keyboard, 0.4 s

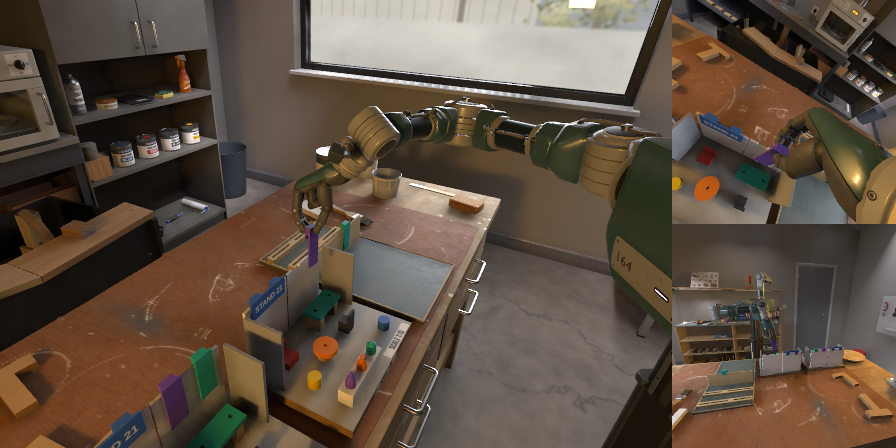R -40 395 700, -6 98 -16, -88 2 48, 10, tips 15 34 124, 24 60 125, 7 60 125, -10 42 56, -22 41 51. Base. Camera 656, 1 49 87, 100 -2 0

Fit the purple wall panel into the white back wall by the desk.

> a25 f57 s7 k1 x10
